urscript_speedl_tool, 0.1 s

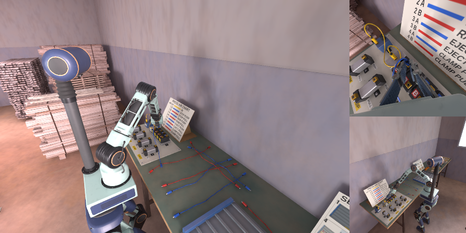R -157 711 1289, -2 75 66, 100 -1 3, 13. Base. Camera 818, -1 43 90, 100 2 0

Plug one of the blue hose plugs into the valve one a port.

speedl(in_tool([-0.015, -0.004, -0.005, 0.00, 0.00, 0.00]), a=5)
rq_move(255)
set_base([0.000, 0.000, 0.00])
